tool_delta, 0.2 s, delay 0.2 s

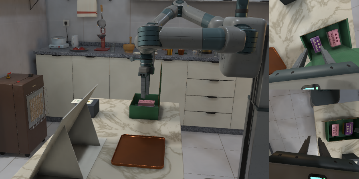R 113 375 1813, 0 100 0, -38 0 -93, 35. L 68 464 1519, -1 100 0, 32 0 95, 58. Base. Camera 595, 1 28 96, 100 -2 0

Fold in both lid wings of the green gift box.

R522525483500500535500 L494458443500500563496 B500500500
